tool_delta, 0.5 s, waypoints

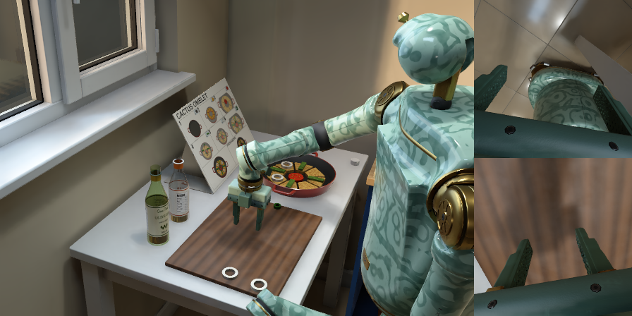R 62 821 1187, -1 100 1, 93 1 -37, 56. L 93 953 764, 0 100 0, 4 0 100, 110. Base. Camera 1662, 2 46 89, 100 -4 0

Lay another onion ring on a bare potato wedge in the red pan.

R355510520500500499500 L500500500 B500500500
